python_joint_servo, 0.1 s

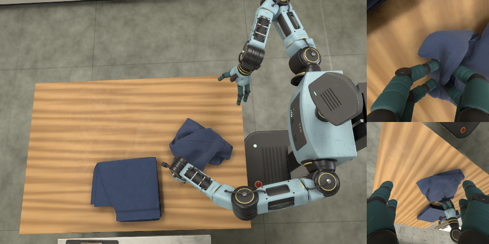R joints 105 75 -81 144 100 -85 -51, 344 -181 1055, 26 18 -95, -53 85 1, 112, tips 19 -66 131, 19 66 131, -19 66 131, -19 -66 131. L joints 93 18 -122 62 108 -64 107, 571 138 823, 0 0 -100, -39 -92 0, 3, tips 18 30 130, 19 11 124, -19 9 125, -19 27 130. Torso joints 683. Base. Camera 499 382 2420, 4 -30 -95, -100 2 -5
right.servo_j([1.840, 1.307, -1.422, 2.517, 1.750, -1.490, -0.889])
right.gripper.move(0.112)
right.move_thumb(0.019, -0.066, 0.131)
right.move_index(0.019, 0.066, 0.131)
right.move_middle(-0.019, 0.066, 0.131)
right.move_ring(-0.019, -0.066, 0.131)
left.servo_j([1.620, 0.306, -2.131, 1.089, 1.888, -1.114, 1.861])
left.gripper.move(0.003)
left.move_thumb(0.018, 0.030, 0.130)
left.move_index(0.019, 0.011, 0.124)
left.move_middle(-0.019, 0.009, 0.125)
left.move_ring(-0.019, 0.027, 0.130)
torso.move(0.683)
base.move(0.000, 0.000, 0.000)

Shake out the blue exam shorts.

left.servo_j([1.628, 0.308, -2.130, 1.095, 1.888, -1.120, 1.866])
left.gripper.move(0.000)
left.move_thumb(0.019, 0.002, 0.119)
left.move_index(0.019, 0.036, 0.101)
left.move_middle(-0.019, 0.036, 0.100)
left.move_ring(-0.019, -0.015, 0.108)
